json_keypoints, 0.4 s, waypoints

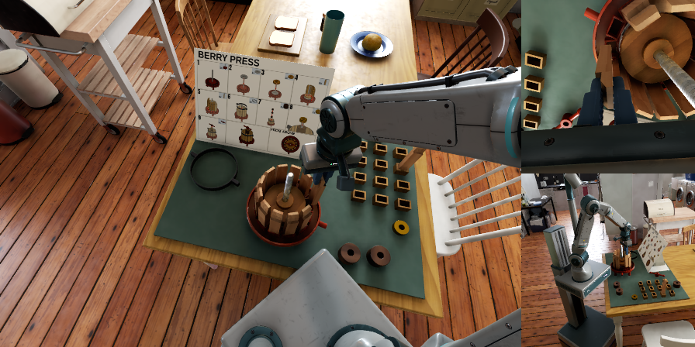R 247 337 238, 1 -1 -100, -87 49 -1, 10. Base. Head 52 61. Camera -36 202 764, 30 38 -87, 79 -61 0
{"arm": {"points": [245.3, 337.5, 357.7, 259.6, 329.4, 237.9, 233.9, 344.0, 237.5]}, "base": [0.0, 0.0, 0.000], "head": [0.911, 1.062]}

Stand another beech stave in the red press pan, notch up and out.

{"arm": {"points": [237.1, 341.2, 349.7, 246.8, 335.8, 229.8, 229.5, 345.8, 229.6]}, "base": [0.1, 0.0, 0.000]}
